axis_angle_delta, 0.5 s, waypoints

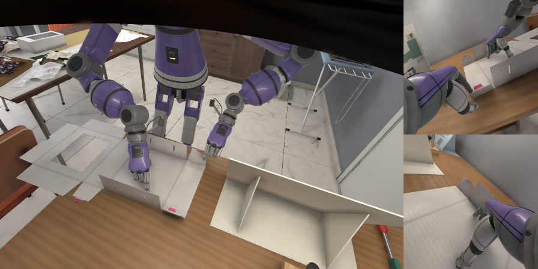R 479 59 10, -4 9 -99, 94 34 -1, 74, tips 15 -13 122, 15 108 123, 6 43 75, -10 40 66. L 337 238 40, 14 -22 -97, -99 7 -15, 14, tips 15 -26 125, 15 -68 125, 6 -43 74, -10 -40 66. Base. Camera 874 281 607, -75 -10 -66, -21 97 10

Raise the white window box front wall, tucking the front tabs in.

right position: -0.2 -0.4 -1.6; rotation: -0.12 -0.63 0.76 1.1; gripper: 5.9; thumb: -0.8 0.8 0.1; index: 0.3 0.1 -0.1; middle: 0.0 0.0 0.0; ring: 0.0 0.0 0.0
left position: 0.8 0.1 0.0; rotation: 0.05 0.04 -1.00 1.1; gripper: 0.5; thumb: 0.0 -0.7 0.0; index: 0.0 0.5 0.0; middle: 0.0 0.0 0.0; ring: 0.0 0.0 0.0
base: 0.0 0.0 0.0
